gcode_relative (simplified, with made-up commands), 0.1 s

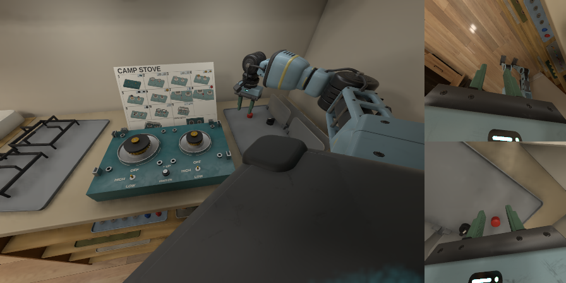R 452 -597 82, 1 2 -100, 98 17 1, 45. L 367 328 220, 0 0 -100, -2 -100 0, 38. Base. Head -46 46. Camera 151 -58 473, 48 -50 -72, -72 -70 0

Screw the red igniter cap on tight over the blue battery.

T1 G91 G1 X0.6 Y-17.1 Z-3.9 A0.0 B-0.1 C1.5 S45.1
